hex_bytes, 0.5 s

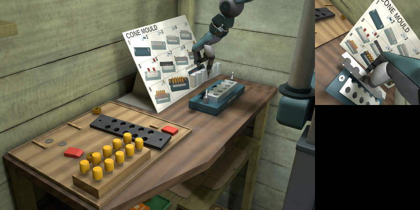R 173 377 1053, 19 98 -8, -79 20 58, 0, tips 16 38 123, 16 58 125, 7 45 63. Base. Camera 515, 0 44 90, 100 -1 0

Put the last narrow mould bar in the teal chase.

800800800800800800FFF7F180C8008008008008008008008AD800801
